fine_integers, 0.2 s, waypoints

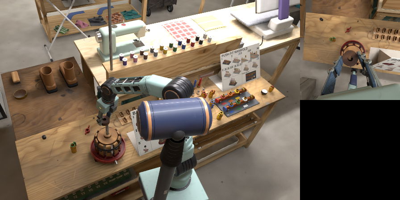R 421 259 310, 18 11 -98, 53 -85 0, 54. Base. Camera -443 394 1378, 63 -28 -72, -33 -94 8
42078,25922,30995,-29446,-8452,-3099,5358,0,0,0

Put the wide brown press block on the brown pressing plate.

41276,25113,30395,-29395,-8686,-2912,4435,-12,14,0
